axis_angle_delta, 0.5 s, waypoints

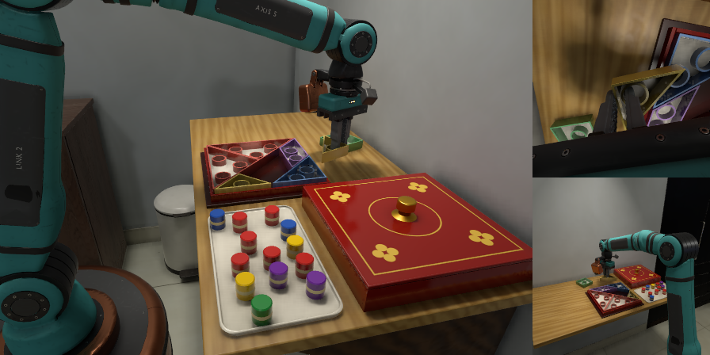R 737 133 68, 0 0 -100, -87 -49 0, 12. Camera 499 -579 366, 8 88 -46, 100 -10 0

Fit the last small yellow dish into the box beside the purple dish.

position: -3.6 0.1 0.0; rotation: 0.00 0.00 -1.00 35.1; gripper: 0.8
